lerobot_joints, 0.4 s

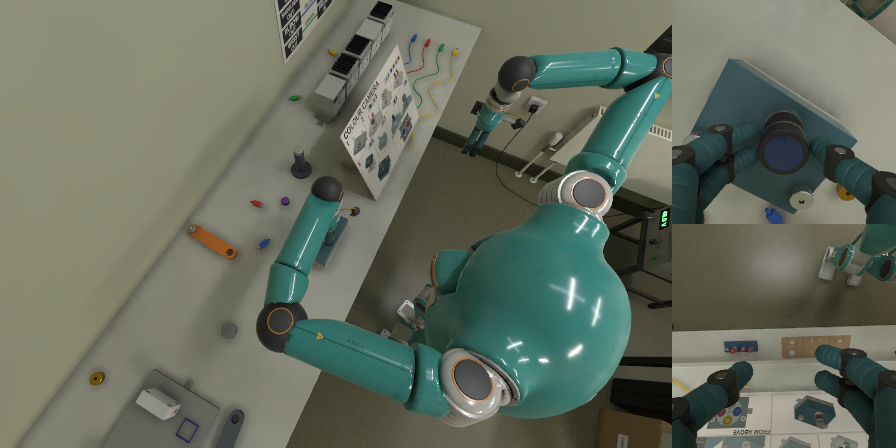R joints 106 112 -81 134 111 -88 -61, 300 -355 241, -1 0 -100, -25 97 1, 49, tips 0 -34 145, 12 33 147, -12 32 147. L joints 95 47 -76 98 -89 85 -157, 472 86 121, 0 0 -100, -68 74 0, 41, tips 0 29 146, 12 -28 147, -12 -28 147. Torso joints 464. Base. Camera 250 337 969, 24 -31 -92, -77 -64 2
{"right_j1.pos": 106.1, "right_j2.pos": 112.2, "right_j3.pos": -80.9, "right_j4.pos": 133.7, "right_j5.pos": 111.3, "right_j6.pos": -88.0, "right_j7.pos": -60.5, "right_grip.pos": 39, "right_thumb_x.pos": 0.0, "right_thumb_y.pos": -33.7, "right_thumb_z.pos": 145.2, "right_index_x.pos": 11.5, "right_index_y.pos": 32.9, "right_index_z.pos": 146.8, "right_middle_x.pos": -11.5, "right_middle_y.pos": 32.4, "right_middle_z.pos": 146.6, "left_j1.pos": 95.4, "left_j2.pos": 47.1, "left_j3.pos": -76.3, "left_j4.pos": 97.9, "left_j5.pos": -89.3, "left_j6.pos": 85.2, "left_j7.pos": -156.5, "left_grip.pos": 32, "left_thumb_x.pos": 0.0, "left_thumb_y.pos": 29.3, "left_thumb_z.pos": 145.8, "left_index_x.pos": 11.5, "left_index_y.pos": -28.5, "left_index_z.pos": 146.5, "left_middle_x.pos": -11.5, "left_middle_y.pos": -28.2, "left_middle_z.pos": 146.6, "t1.pos": 463.6, "forward.pos": 0.0, "left.pos": 0.0, "turn_left.pos": 0.0}

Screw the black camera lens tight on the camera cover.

{"right_j1.pos": 106.3, "right_j2.pos": 112.3, "right_j3.pos": -80.8, "right_j4.pos": 133.7, "right_j5.pos": 111.4, "right_j6.pos": -88.0, "right_j7.pos": -60.5, "right_grip.pos": 39, "right_thumb_x.pos": 0.0, "right_thumb_y.pos": -33.9, "right_thumb_z.pos": 145.3, "right_index_x.pos": 11.5, "right_index_y.pos": 33.3, "right_index_z.pos": 146.1, "right_middle_x.pos": -11.5, "right_middle_y.pos": 32.7, "right_middle_z.pos": 146.7, "left_j1.pos": 96.5, "left_j2.pos": 47.2, "left_j3.pos": -77.4, "left_j4.pos": 97.9, "left_j5.pos": -88.3, "left_j6.pos": 84.4, "left_j7.pos": -102.6, "left_grip.pos": 33, "left_thumb_x.pos": 0.0, "left_thumb_y.pos": 29.5, "left_thumb_z.pos": 145.8, "left_index_x.pos": 11.5, "left_index_y.pos": -28.0, "left_index_z.pos": 146.4, "left_middle_x.pos": -11.5, "left_middle_y.pos": -29.0, "left_middle_z.pos": 146.5, "t1.pos": 463.2, "forward.pos": 0.1, "left.pos": -0.1, "turn_left.pos": 0.0}
